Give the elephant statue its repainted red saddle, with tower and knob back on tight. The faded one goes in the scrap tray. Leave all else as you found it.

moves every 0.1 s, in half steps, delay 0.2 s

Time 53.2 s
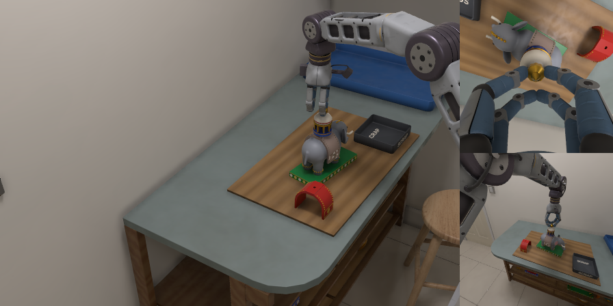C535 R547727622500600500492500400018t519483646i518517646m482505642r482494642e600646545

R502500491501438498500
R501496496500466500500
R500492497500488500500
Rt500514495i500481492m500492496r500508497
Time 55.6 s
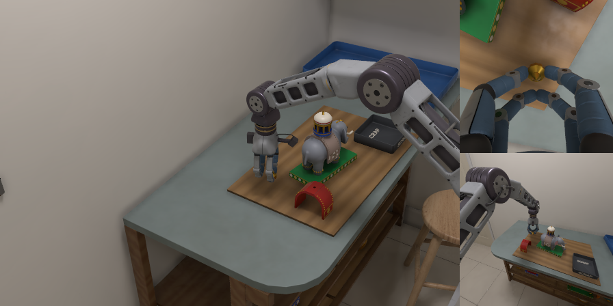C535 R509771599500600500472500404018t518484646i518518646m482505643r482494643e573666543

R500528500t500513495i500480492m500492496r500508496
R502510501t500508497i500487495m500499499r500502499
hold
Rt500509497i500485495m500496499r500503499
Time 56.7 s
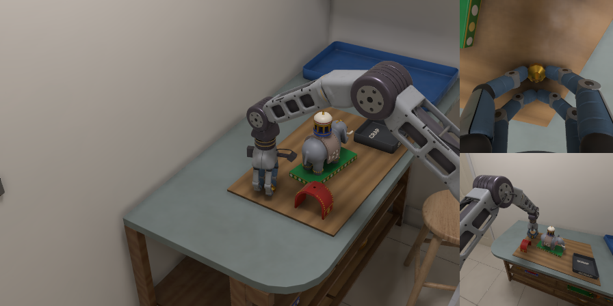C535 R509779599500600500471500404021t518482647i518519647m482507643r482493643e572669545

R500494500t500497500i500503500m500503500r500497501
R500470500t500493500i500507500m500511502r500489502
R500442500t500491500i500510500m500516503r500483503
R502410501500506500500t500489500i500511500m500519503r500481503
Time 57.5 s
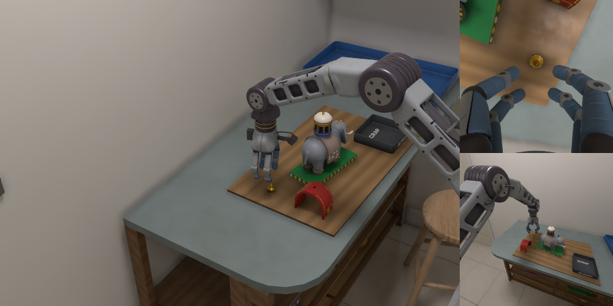C535 R510758599499600500465500406051t518467647i518533647m482530647r482470646e578659540

R542378521498532499500
R557390530498532499500
R573404539498532499500
R593430549500532500500
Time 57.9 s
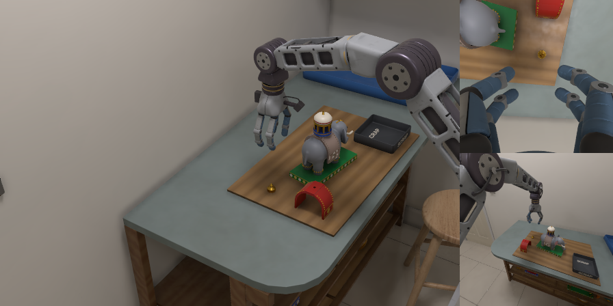C535 R517731603500600500444500417058t518463647i518537647m482536647r482464647e586650538

R604460558500532500500
R609492559501530498500
R601518555500528497500
R576534542498522499500
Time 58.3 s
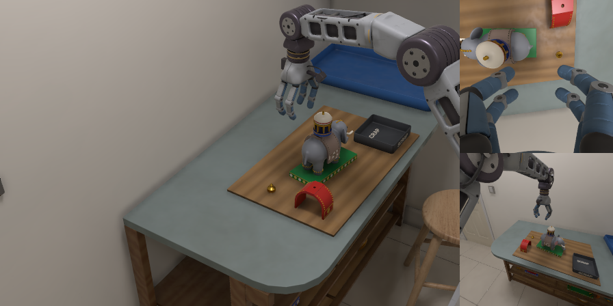C535 R537718614499600500426500432058t518463647i518537647m482536647r482464647e598644540

R546536525500516500500
R520522510
R505508504
hold
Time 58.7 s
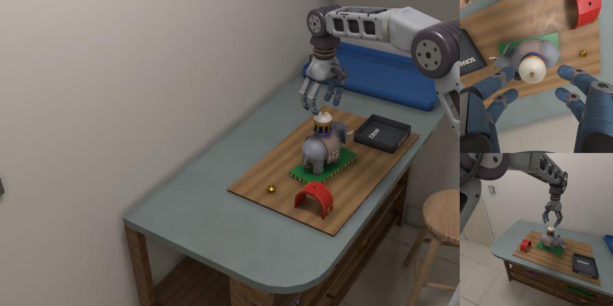C535 R552724621500600500417500444058t518463647i518537647m482536647r482464647e603644543

hold
R500526500
R500550500500502500500
R500554500
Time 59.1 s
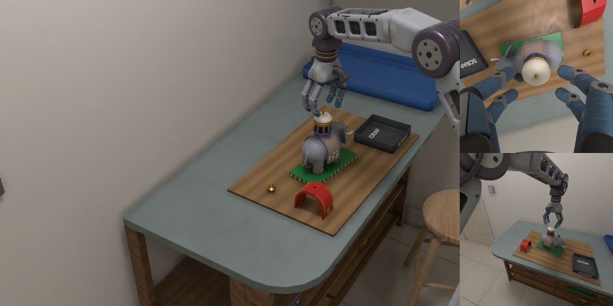C535 R552725622500600500417500444058t518463647i518537647m482536647r482464647e603644543

R500538500500500500500
R500522500
hold
hold
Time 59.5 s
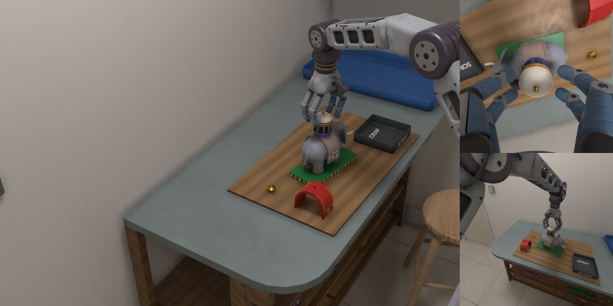C535 R552735622500600500417500444058t518463647i518537647m482536647r482464647e602646545

Rt500502500i500498500m500498500r500502500
Rt500506500i500495500m500495500r500505500
Rt500509500i500491500m500491500r500509500
Rt500511500i500489500m500489500r500511500
Rt500511500i500488500m500488500r500512500
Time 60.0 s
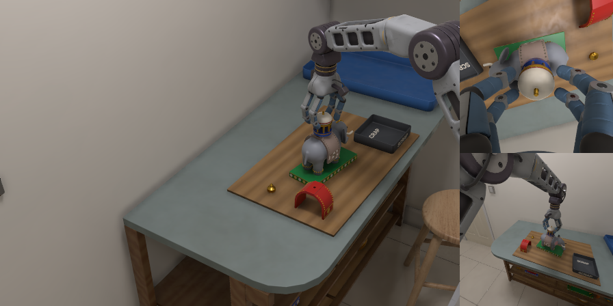C535 R552735622500600500417500444049t518468647i518533647m482533647r482468647e602646545

Rt500503499i500496499m500496499r500504499
Rt500507497i500491497m500490497r500509497
Rt500512495i500483494m500482493r500516494
R500496500t500515495i500480493m500479493r500520493
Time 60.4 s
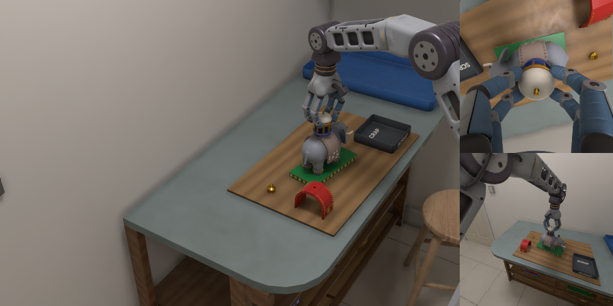C535 R552735622500600500417500444035t518475646i518526646m482526647r482475646e602646545

R500476500
R500452500t500513496m500481494
R500434500
R500428500
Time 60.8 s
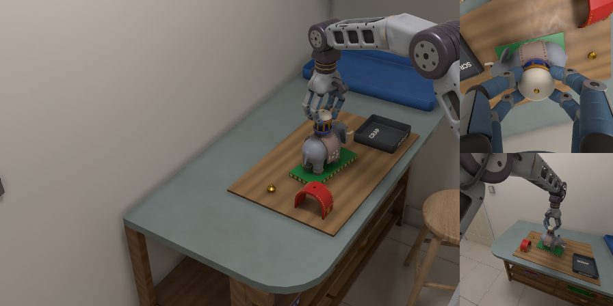C535 R552730622500600500417500444032t519476646i518524646m482524646r482476646e602645544

R501424498
R502428497
R508442489500504500500
R518462479500508500500
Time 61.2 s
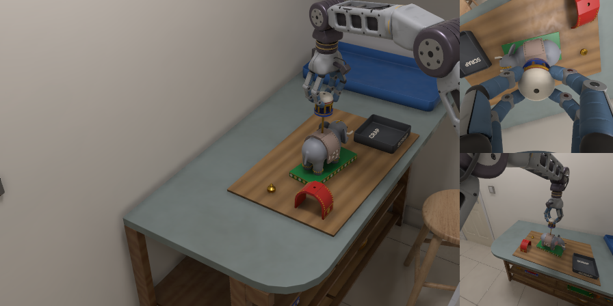C535 R552715622500600500417500444032t519476646i518524646m482524646r482476646e604643542

R533494462500512500500
R544528448500516500500
R549560442500518500500
R549582442500516500500
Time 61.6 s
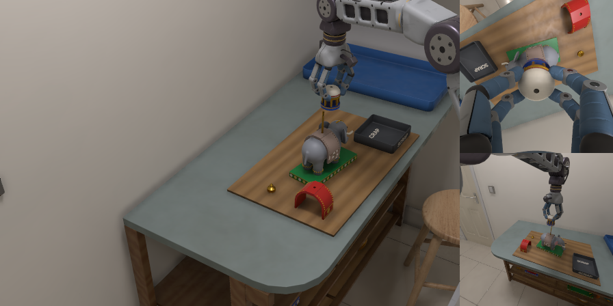C535 R558713614500600500412500452032t519476646i518524646m482524646r482476646e609636534

R544600448498516499500
R539606454498516499500
R532610464500518500500
R524612471500518500500
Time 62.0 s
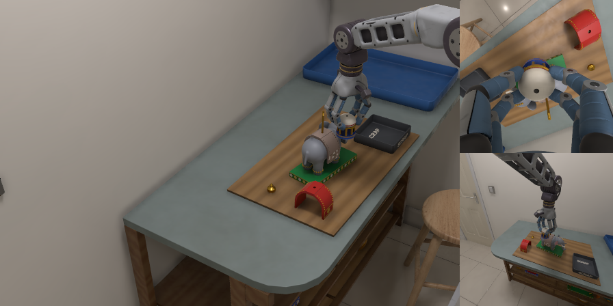C535 R568733603500600500407500463032t519476646i518524646m482524646r482476646e614632528

R517616478500514500500
R511614486500512500500
R506596492500508500500
R502576497
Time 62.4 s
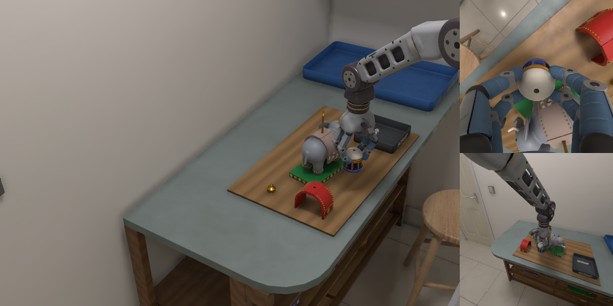C535 R572757597500600500404500474032t519476646i518524646m482524646r482476646e611635533

R500548500
R500528500
R500510500
hold
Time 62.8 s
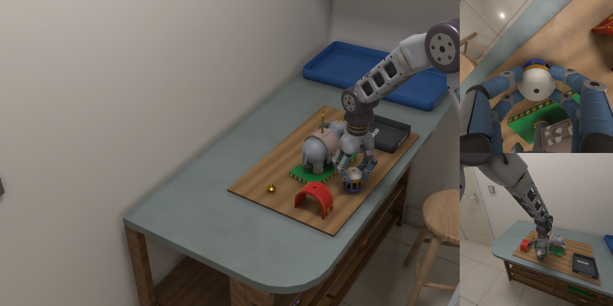C535 R572769597500600500403500475032t519476646i518524646m482524646r482476646e608639539

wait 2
Rt500506498i500491497m500490497r500510497
Rt500501500i500499500m500499500r500501500
R500500500t500499500i500501500m500501500r500499500
hold
Rt500499500i500501500m500501500r500499500
R500496500t500499500r500499500
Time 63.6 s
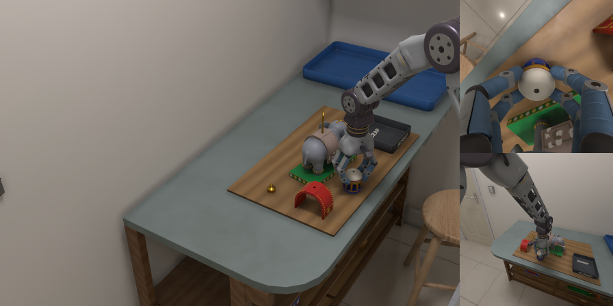C535 R572769597500600500403500475035t519475646i518526646m482526646r482474646e608639539

R500474500t500495500i500505500m500505500r500495500
R500450500500502500500t500490500i500510500m500510500r500490500
R500432500502506501500t499488500i500512500m500512500r500488500
R494426501506512502500t499488500i500512500m500512500r500487500
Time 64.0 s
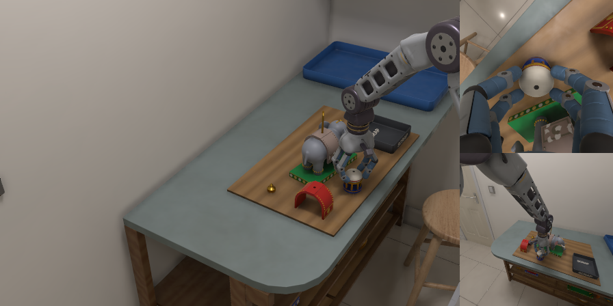C535 R572764597500600500403500475044t519470646i518530646m482530646r482470646e609637536

R486424505512526501500t500489501i500512501m500512501r500488501
R477430508517538500500t500489501i500512501m500512501r500488501
R469436512522546501500t500488500i500512500m500512500r500488500
R458440516524550501500t500488500i500512500m500512500r500488500
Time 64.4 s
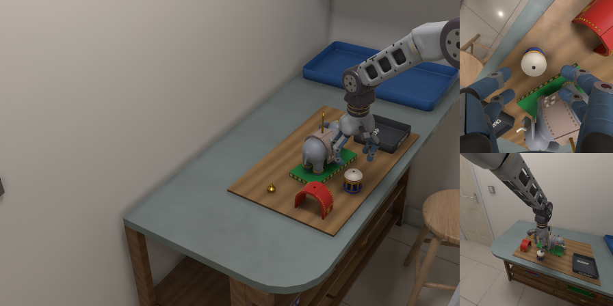C535 R570748598500600508400501493074t518455647i518545647m482545647r482455647e613632527

R449448522524550498500t500488500i500512500m500512500r500488500
R442458524524550495500t500490500i500510500m500510500r500490500
R438470529522552494500
R436478532522552491500
